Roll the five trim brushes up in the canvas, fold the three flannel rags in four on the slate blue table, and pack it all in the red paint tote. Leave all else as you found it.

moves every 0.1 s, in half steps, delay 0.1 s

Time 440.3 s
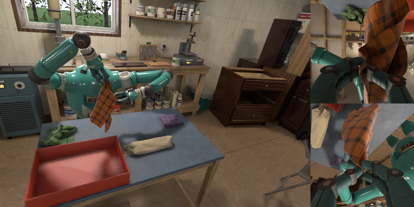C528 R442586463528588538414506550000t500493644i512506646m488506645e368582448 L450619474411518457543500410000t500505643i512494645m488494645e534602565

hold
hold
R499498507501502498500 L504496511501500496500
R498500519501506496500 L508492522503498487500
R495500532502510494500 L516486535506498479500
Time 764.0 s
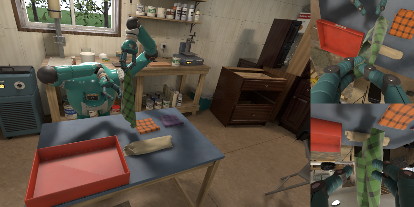C528 R453619483562550440570500572035t500473646i512526647m488525647e371585459 L472569470496592461579527555000t500500645i512494648m488496647e500561545

hold
hold
hold
hold
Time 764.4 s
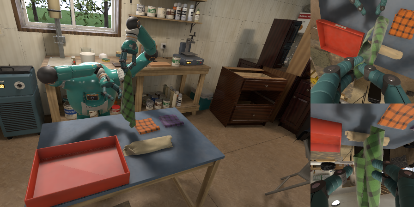C528 R453619483562550440570500572035t500473646i512526647m488525647e371585459 L472569470496592461579527555000t500500645i512494648m488496647e500561545

hold
hold
hold
hold
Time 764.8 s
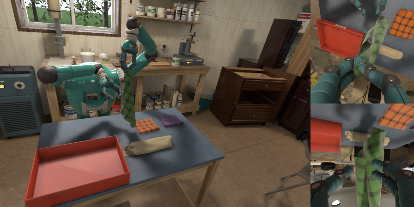C528 R453619483562550440570500572035t500473646i512526647m488525647e371585459 L472569470496592461579527555000t500500645i512494648m488496647e500561545

hold
hold
R502502497500504500500
R505502494498508499500t500499500i500501500m500502500
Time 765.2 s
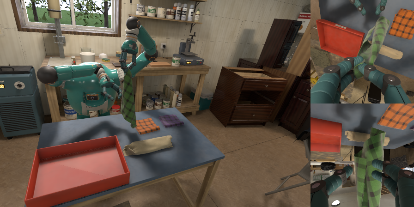C528 R453619483562550439570500571035t500473646i512526647m488525647e371585459 L472569470496592461579527555000t500500645i512494648m488496647e500561545

R506504492497512498500e518492512
R507506491497514498500t500498500i500502500m500502500 Le496494505
R511506489497516498500e526492515
R513506487498516499500m500501500e525488517
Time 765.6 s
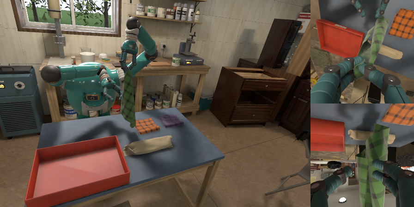C528 R454620481557548433576500565038t500472646i512527647m488527647e375584461 L472569470496592461579527555000t500500645i512494648m488496647e500560545

R513506487498512499500e518494512
R516506487498508499500e515502507
R517506488
R519504489
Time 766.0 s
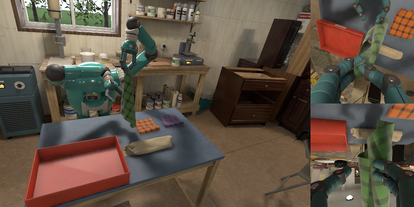C528 R458621478551547428581500558039t500471646i512528647m488528647e379583464 L472569470496592461579527555000t500500645i512494648m488496647e500560546

R517504491
R517504491
R513504493
R509502495
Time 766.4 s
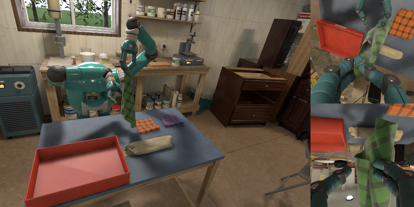C528 R461622476551547428581500558039t500471646i512528647m488528647e381584464 L472569470496592461579527555000t500500645i512494648m488496647e500560546

R505500497
hold
R500500500
hold
